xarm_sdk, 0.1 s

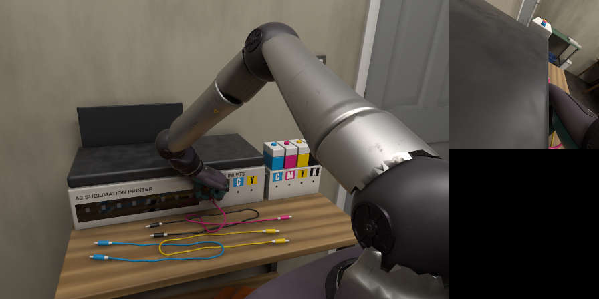R 642 -69 842, 17 -4 -99, -25 -97 0, 7, tips 14 31 106, 18 61 108, 6 44 63, -10 42 56, -22 41 51. Base. Camera -62 277 1296, 82 -45 -35, -48 -88 2
arm.set_servo_cartesian([641.9, -69.4, 841.9, -179.9, -9.8, -14.6])
arm.set_gripper_position(58)
arm.move_thumb(14.1, 31.2, 105.5)
arm.move_index(18.5, 61.2, 107.9)
arm.move_middle(6.4, 44.4, 63.2)
arm.move_ring(-9.7, 42.4, 56.2)
arm.move_little(-21.9, 41.4, 51.2)
base.move(0.0, 0.0, 0.0)

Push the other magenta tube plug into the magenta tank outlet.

arm.set_servo_cartesian([628.9, -69.5, 868.2, -179.9, -9.7, -16.1])
arm.set_gripper_position(88)
arm.move_thumb(15.6, 29.5, 106.5)
arm.move_index(17.5, 64.5, 107.9)
arm.move_middle(6.4, 43.7, 68.5)
arm.move_ring(-9.7, 39.4, 61.2)
arm.move_little(-20.9, 38.4, 55.2)
